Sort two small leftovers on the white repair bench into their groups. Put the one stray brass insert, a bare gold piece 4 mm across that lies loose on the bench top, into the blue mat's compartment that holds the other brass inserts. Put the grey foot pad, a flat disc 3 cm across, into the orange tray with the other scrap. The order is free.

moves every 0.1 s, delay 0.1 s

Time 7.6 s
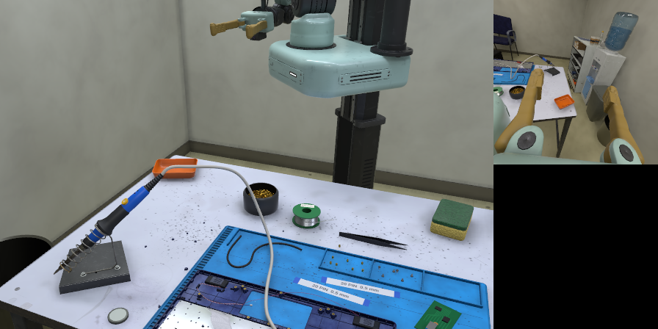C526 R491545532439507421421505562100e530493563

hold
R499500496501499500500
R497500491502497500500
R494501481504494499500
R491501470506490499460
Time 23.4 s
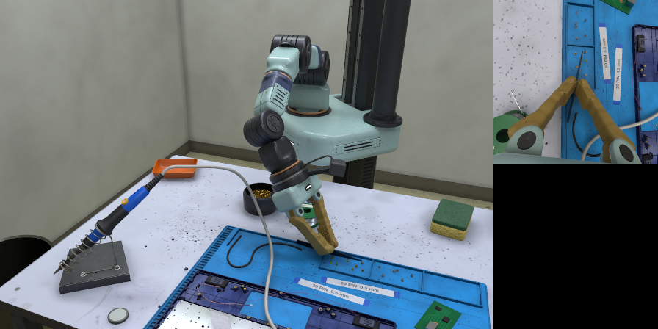C526 R537615406547582467443500418001e523546470

hold
R500497500
R502494500
R510492502500498500500
R519492505500495501500
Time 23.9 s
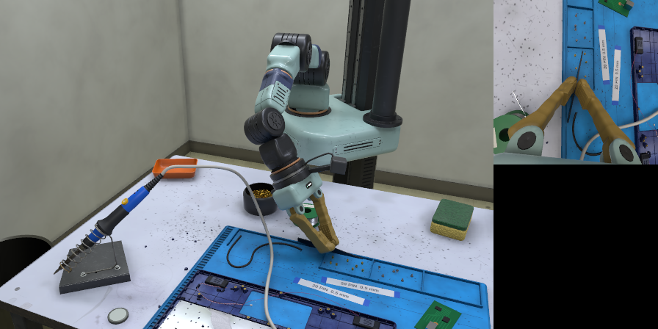C526 R537614407547582468443500418001e524545470

R531493509500492501500
R540495512501490501500
R541499514501490501500
R537502514501491501500
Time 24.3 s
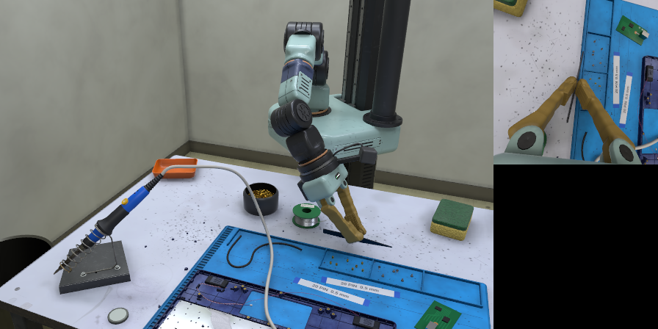C526 R551611411549583474453500412001e530540471

R528506511501493501500
R518509508501495500500
R508511505
R502510502
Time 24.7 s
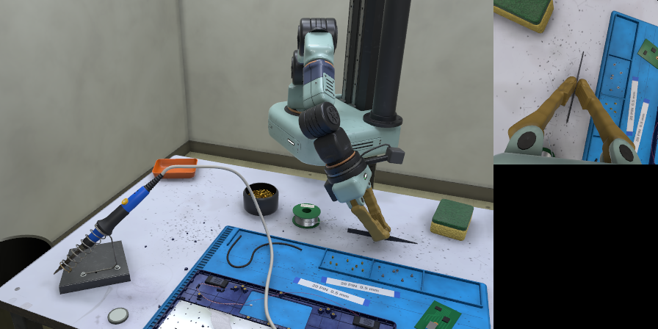C526 R562614415550584479461500408001e536538471

R500508500
R500505500
hold
hold
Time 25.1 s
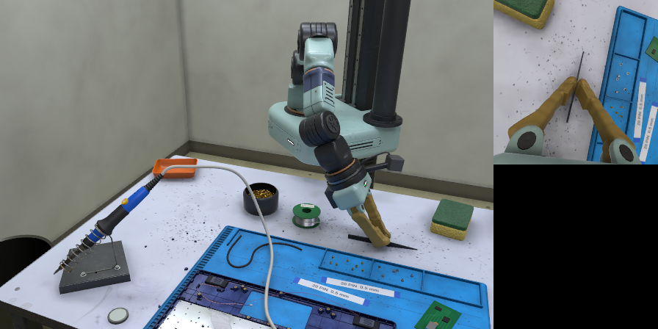C526 R562618415550584479462500408001e536540470

hold
R500500500500500500515
hold
hold
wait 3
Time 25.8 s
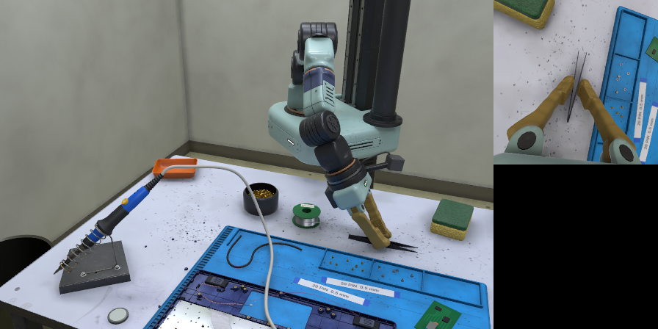C526 R562617415550584479462500408015e536540470

hold
hold
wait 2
R498500500499499497500
R496500501497499494500
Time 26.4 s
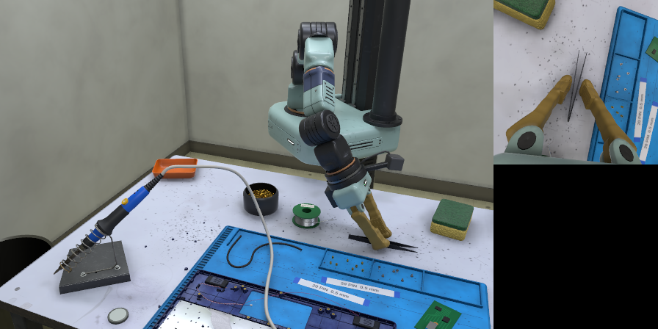C526 R562617415550584479462500408016e536540470

R492499503495500490500
R489498505495501487500
R488497505494500486500
R490498504494500485500
